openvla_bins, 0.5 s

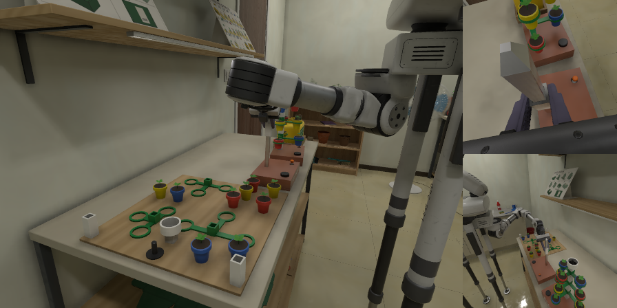R 155 -121 1071, 26 49 83, 93 11 -36, 25. Base. Camera 434, 1 -95 -30

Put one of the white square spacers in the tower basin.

127 208 153 128 128 128 49 128 128 128
